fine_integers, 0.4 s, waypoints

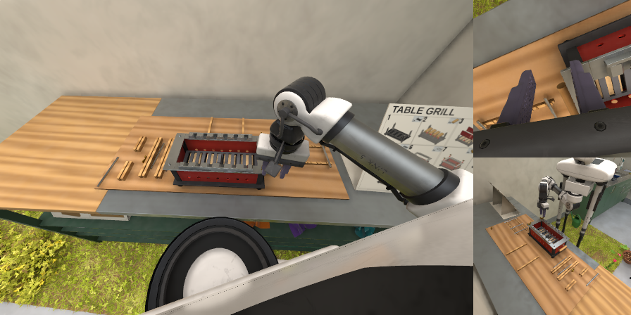R 440 -186 157, 1 0 -100, 48 88 0, 39. Base. Head -16 53. Camera 241 -21 536, 58 -17 -80, -28 -96 0
43951,-18596,15704,7784,30379,17,3923,0,0,0,-2804,9214

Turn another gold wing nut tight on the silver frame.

48090,-18794,15695,4496,31093,110,3996,0,4,2,-2783,9200
